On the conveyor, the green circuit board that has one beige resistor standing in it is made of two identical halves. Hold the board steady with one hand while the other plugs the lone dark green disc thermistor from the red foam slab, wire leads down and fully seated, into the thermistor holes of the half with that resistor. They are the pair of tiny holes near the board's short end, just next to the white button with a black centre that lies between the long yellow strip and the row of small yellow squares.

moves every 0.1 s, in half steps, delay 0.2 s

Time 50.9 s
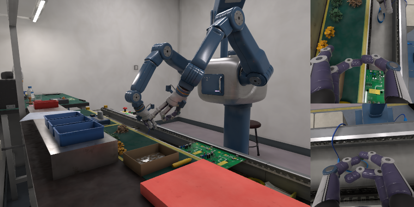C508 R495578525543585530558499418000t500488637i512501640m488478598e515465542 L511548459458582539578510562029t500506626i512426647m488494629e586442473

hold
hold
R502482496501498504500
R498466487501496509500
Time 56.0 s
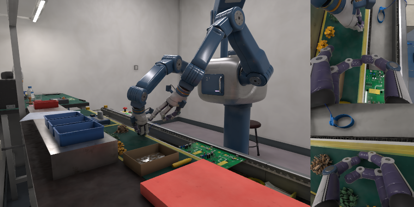C508 R480575488501591541565531430000t500485637i512499639m488478598e527484524 L511548459458582539578510562029t500506626i512426647m488494629e586442473

Rt500496500i500493496
Rt500498499i500494496
hold
hold
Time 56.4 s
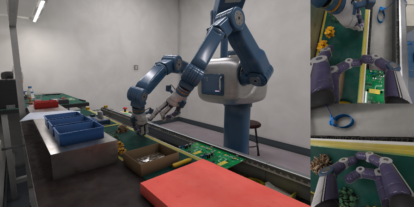C508 R480575488501591541565531430000t500478638i512493636m488478598e527484524 L511548459458582539578510562029t500506626i512426647m488494629e586442473

hold
R509496506498498497500
R510496508498496489500
R509494511496492483500
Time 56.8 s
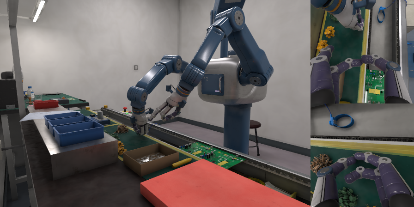C508 R480575488501591541565531430000t500478637i512492635m488478598e527484524 L511548459458582539578510562029t500506626i512426647m488494629e586442473

R510496512495492482500
R513498513496492479500
R515500516496490476500
R517500518496490476500
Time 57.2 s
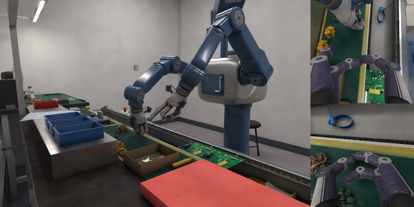C508 R481574488510592538571521433000t500478637i512492635m488478598e524486526 L511548459458582539578510562029t500506626i512426647m488494629e586442473

R518500517496492479500
R518500517497494485500
R517498518498496489500
R518498520500498493500
